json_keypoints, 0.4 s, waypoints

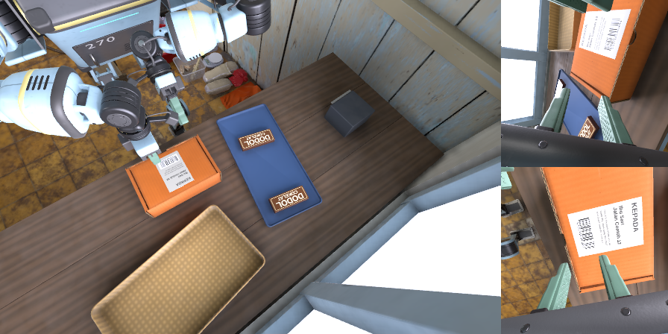R 563 -79 139, 0 -1 -100, 100 -2 0, 40. L 515 40 149, 83 -3 -56, -56 1 -83, 40. Base. Camera 946 -55 764, -30 27 -91, 55 84 7
{"right": {"points": [562.9, -78.0, 259.2, 533.3, -78.2, 139.1, 593.3, -79.2, 139.4]}, "left": {"points": [415.9, 43.2, 216.3, 498.2, 40.1, 124.0, 532.0, 39.3, 173.6]}, "base": [0.0, 0.0, 0.000]}

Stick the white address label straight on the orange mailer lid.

{"right": {"points": [549.6, -131.1, 303.1, 519.5, -131.1, 183.1, 579.5, -132.2, 183.0]}, "left": {"points": [422.4, 70.1, 250.1, 495.1, 67.4, 150.0, 533.6, 66.4, 196.0]}, "base": [0.3, -0.3, 0.000]}
